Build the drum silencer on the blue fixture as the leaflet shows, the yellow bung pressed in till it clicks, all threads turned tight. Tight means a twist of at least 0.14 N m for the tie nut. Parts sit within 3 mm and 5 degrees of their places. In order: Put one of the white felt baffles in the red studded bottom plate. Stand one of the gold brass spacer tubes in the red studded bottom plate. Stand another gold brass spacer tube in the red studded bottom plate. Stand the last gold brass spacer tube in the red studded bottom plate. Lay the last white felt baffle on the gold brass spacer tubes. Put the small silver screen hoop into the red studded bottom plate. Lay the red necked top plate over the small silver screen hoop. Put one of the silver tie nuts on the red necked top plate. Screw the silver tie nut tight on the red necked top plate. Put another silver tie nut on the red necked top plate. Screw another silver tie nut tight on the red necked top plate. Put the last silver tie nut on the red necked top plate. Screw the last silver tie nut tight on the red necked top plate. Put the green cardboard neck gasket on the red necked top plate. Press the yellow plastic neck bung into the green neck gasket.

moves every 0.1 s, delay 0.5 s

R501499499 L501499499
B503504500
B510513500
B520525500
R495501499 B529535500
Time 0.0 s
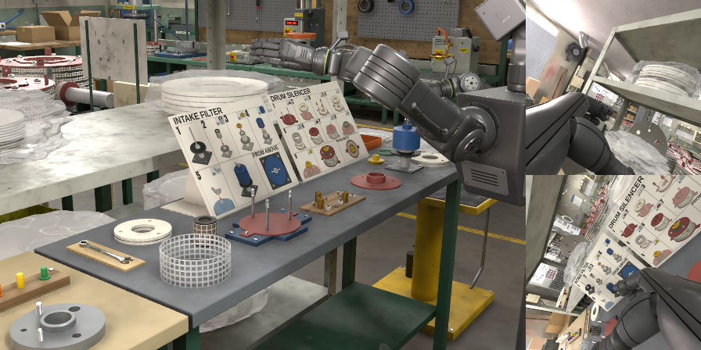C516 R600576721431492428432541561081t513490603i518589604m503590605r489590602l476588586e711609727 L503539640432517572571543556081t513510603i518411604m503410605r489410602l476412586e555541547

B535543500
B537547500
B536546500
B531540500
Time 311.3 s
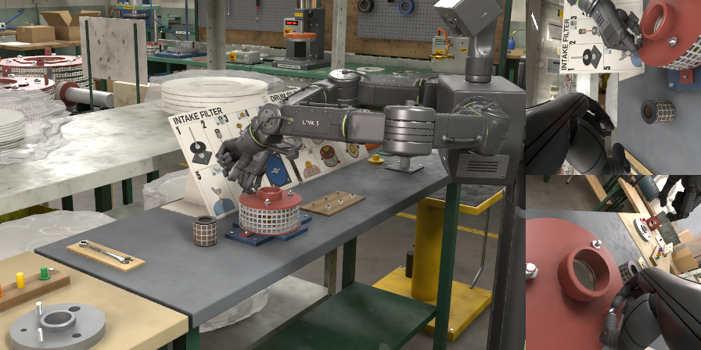C516 R492632659485598511447502415003t514528589i515551591m506536561r492534554l482533549e558572729 L478607609445582482532500405011t515477590i515444592m506463562r492466556l482467550e567566550

Rt502507497i502492496m500501498
Rt502508497i502491496r500500498l500500499
Ri501491495m500500498r500501498l500500498
Rt501506498i500494497m500500499r500500499l500500499
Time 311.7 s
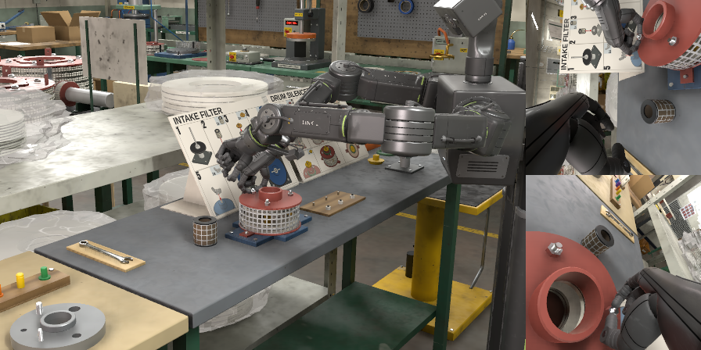C516 R493632659495598518406501467002t514529589i515551591m506536558r492534552l482534547e557567721 L478608609445582482532500405011t515477590i515444592m506463562r492466556l482467550e567566550

Rt500501499i500499499m500500501r500500501l500500501
Rt500499500i501501500
Rt500498500i500502500
Rt500497500i500503500
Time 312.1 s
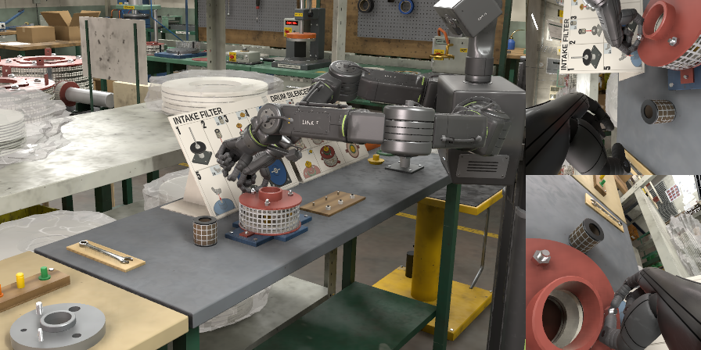C516 R493632659495598518403499477003t515529590i516551591m506537556r492535550l482534545e557567719 L478607609445582481532500405011t515477590i515444592m506463562r492466556l482467550e567566550

hold
Rt500499500
Rt500499501m500499503r500500502l500499502
R501499501500494500500i499501500m500499504l500499503
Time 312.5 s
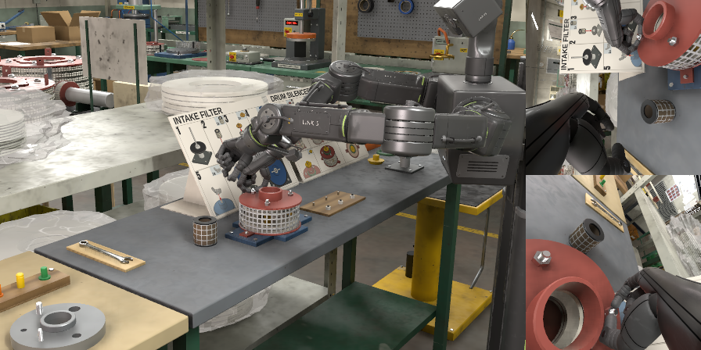C516 R493632659495598518403500476003t514528589i516551591m506537556r492535550l482534545e557567719 L478608609445582482532500405011t515477590i515444592m506463562r492466556l482467550e567566550

R501499501500474500500m500500504r499500503l500499503
R501499501500454500500m500500503
R501499501500439500500r500500502l500500501
R500499502500433500500l501500501
R499498502499432501500
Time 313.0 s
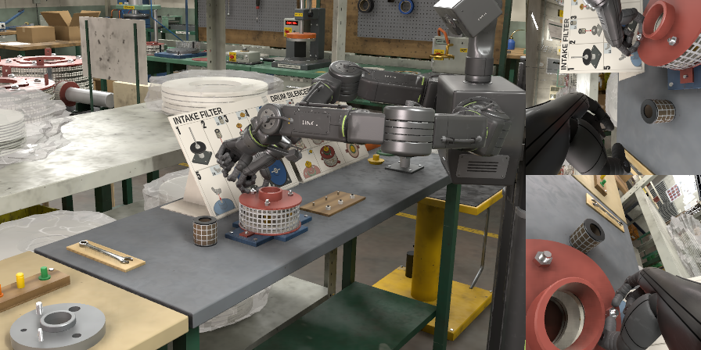C516 R493632659495598518403500476007t514526590i516554591m506537557r492535550l482534546e557567719 L478608609445582482532500405011t515477590i515444592m506463562r492466556l482467550e567566550

R499499501498433501500t501501500i500499500r500499502
R499499501497448502500r500499501
R500499500497469501500t501509496i501492496m500500499r500499499l500500499
R501499501498502501500t500503500i500497500m500500501r500499500l500500501e500496501
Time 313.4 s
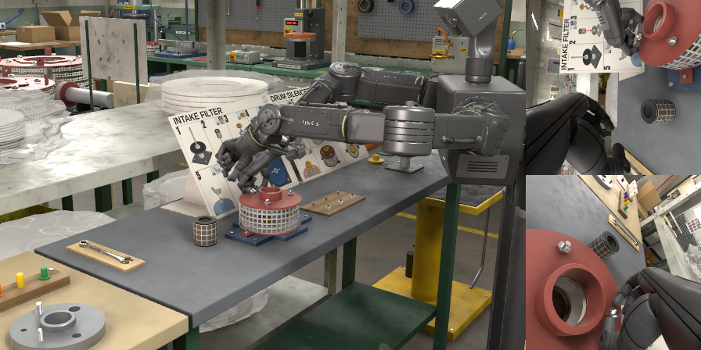C516 R493632659491598516417502444008t514525590i515555591m506536562r491535554l482533549e558569725 L478608609445582482532500405011t515477590i515444592m506463562r492466556l482467550e567566550

R502499501499531501500t500505498i501495498m499500500l500500499 Le498504501
R502499500500552500500t501513493i502489494m500500498r500500498l500500498
R503499500499562500500t503519488i504483488e499467491
R503499500499567501500t502516490i503484490m500500497l501500498
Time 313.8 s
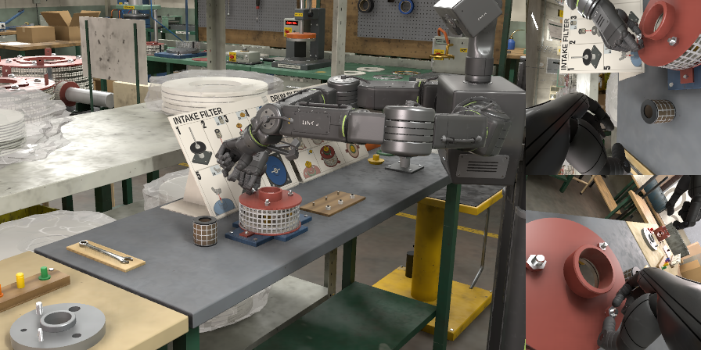C516 R492632659483598507471502404007t515525590i515554591m506536562r492534555l482533550e558579729 L478608609445582482532500405011t515477590i515444592m506463562r492466556l482467550e567566550

R503499499499571502500t502516491i503484491m500500497r500500498l501501498
R502499499499550503500t501508496i502491496m500500499r500500499l500500499
R502499498499509502500t500499500i499499500m500500502r500500501l500500501
R501500499499470501500i499501500
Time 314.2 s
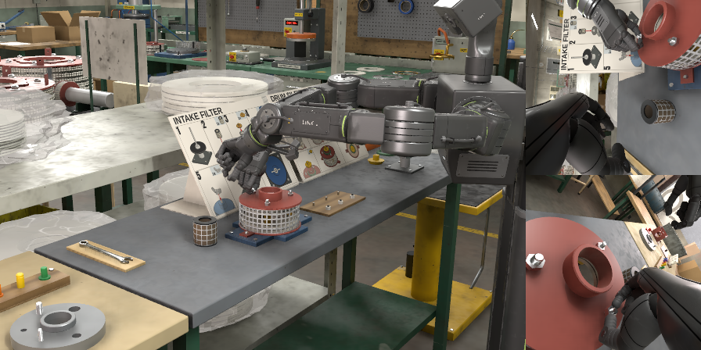C516 R492632659483598509457501410002t515529589i515551590m505536561r492533554l482533549e558575729 L478608609445582481532500405011t515477590i515444592m506463562r492466556l482467550e567566550

R501500500500445500500t500498500i499502499l500500501
R500499502500436501500t501498500
R499499502499433502500
R499498501498437502500t500501501i500498501m500500502r500500502l500500502
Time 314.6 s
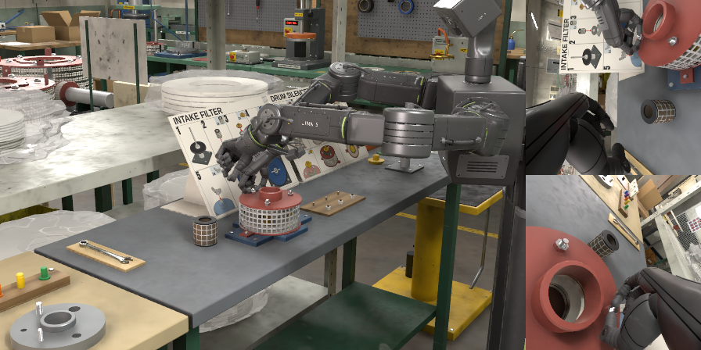C516 R493632659493598517410501457002t514530590i516551591m505536558r492534552l483533546e557568723 L478608609445582481532500405011t515477590i515444592m506463562r492466556l482467550e567567550

R499498501497454501500t500505499i500497500
R501499500497478501500t501509496i501493497m500500499r500501500l501500500
R501499500498511501500t501508497r500500498l500500498e500490503
R502500500500538500500t501508497m500500497
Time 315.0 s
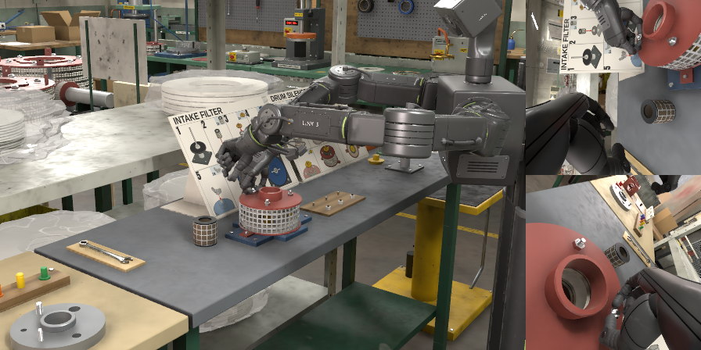C516 R493632659489598515427502432004t514528589i515552591m505536560r492534553l482533548e558572728 L478608609445582482532500405011t515477590i515444592m506463562r492466556l482467550e567567550

R502499500500556500500t501509497i501494497m500500497r500500498l500500498
R502500500499564500500t501509496i502493497r500500498
R502500499499568501500t501510495i502492496m500500498r500500498l501501498
R502500499499568502500t501509496i501492496
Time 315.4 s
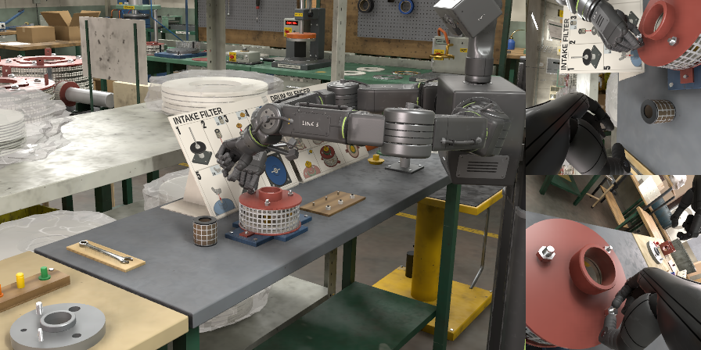C516 R492632659482598504480501402003t515528590i515551591m505536561r492534555l482533549e558581729 L478608609445582482532500405011t515477590i515444592m506463562r492466556l482467550e567567550

R501499499499538502500t501503499i500496499l500499500e497490478
R500499500499497502500t500499501i499500500m500500501r500500501l500499501
R500499501500461501500t501498500i500501499
R500499502500442501500t501498500i500503499l500500501
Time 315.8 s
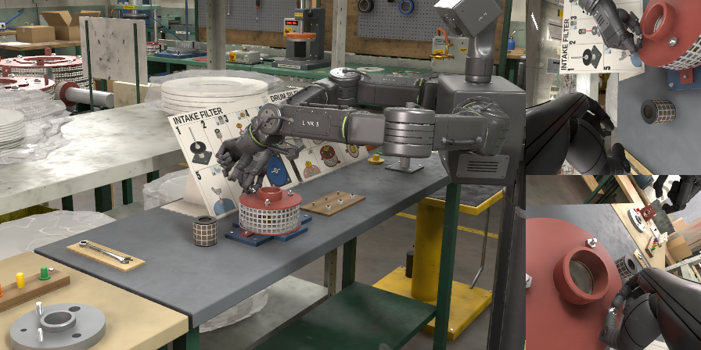C516 R492632659486598513439502421002t514529590i515551591m505536558r492534552l482533547e558571728 L478607609445582481532500405011t515477590i515444592m506463562r492466556l482467550e567567550

R500499502500435501500i500502500
R499498501499433502500t500499500
R499498500497441502500t500500501i500499501m500500505r500500504l500500503
R500499501497460501500t501508498i501495498m500500504r500500503l500500502
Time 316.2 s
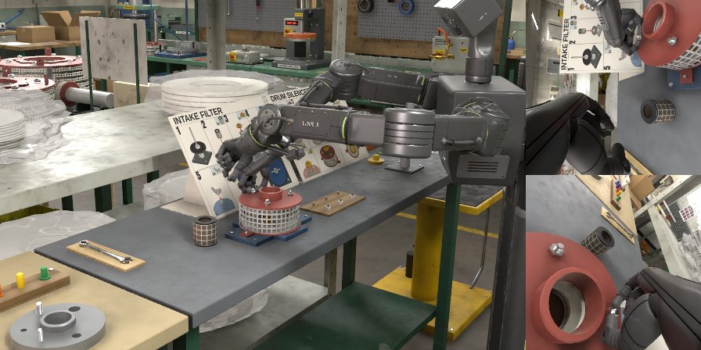C516 R493632659493598517409501458002t513529590i515551591m505536557r492534551l482533546e558567722 L478608609445582482532500405011t515477590i515444592m506463562r492466556l482467550e567567550

R501499501497488501500i501495498m500500501r499501500l500501500e500508500
R501499501499520501500t500506498i500497499m500500498
R502500500500544500500
R502500500500559500500i500497499m500500498r500500499l501500499e500463493
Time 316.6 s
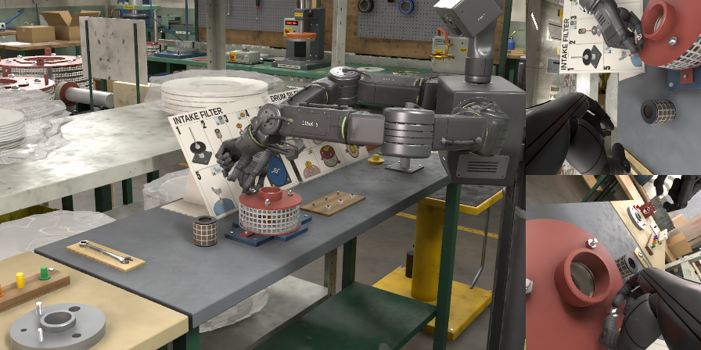C516 R493632659485598512451503413006t514527590i515553591m505536558r492534552l482533547e558574729 L478608609445582481532500405011t515477590i515444592m506463562r492466556l482467550e567567550

R502500499499565500500t501506497i501496498r500500498
R502500499499569501500i501494498l500500499
R501499499499562502500t502505498i501496498r500500499
R501499499499527503500t500501500i500499499r500500501
